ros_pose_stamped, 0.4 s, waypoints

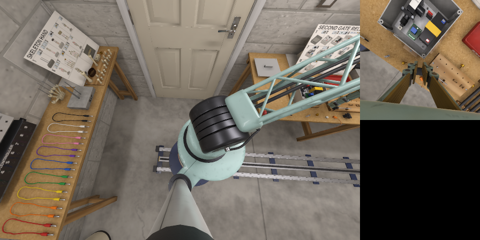R -397 -804 902, 0 -1 -100, -31 -95 1, 17. Base. Head -45 69. Camera 20 170 1627, 26 -26 -93, -71 -71 0
pose: {position: {x: -0.3969, y: -0.8036, z: 0.9018}, orientation: {x: 0.988, y: -0.156, z: -0.001, w: 0.005}}
gripper: {position: 0.0166}
base: {forward: 0.0000, left: 0.0000, turn_left: 0.000}
head: {pan: -0.787, tilt: 1.199}

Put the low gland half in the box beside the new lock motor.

pose: {position: {x: -0.3918, y: -0.7999, z: 0.9405}, orientation: {x: 0.999, y: -0.037, z: -0.001, w: -0.001}}
gripper: {position: 0.0000}
base: {forward: 0.0001, left: 0.0000, turn_left: 0.000}
